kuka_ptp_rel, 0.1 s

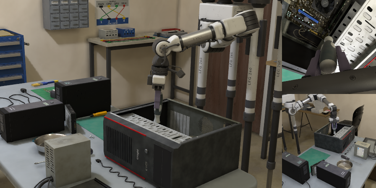R joints -66 112 102 103 72 70 -166, 740 136 233, 7 -1 -100, 72 69 5, 31. Torso joints 675. Base. Camera 1837 1256 731, -64 -71 -28, -75 67 1

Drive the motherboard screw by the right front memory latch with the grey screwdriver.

PTP_REL {A1 0.29, A2 -0.20, A3 0.23, A4 -0.26, A5 0.15, A6 -0.09, A7 -0.02}
GRIP(21.6)
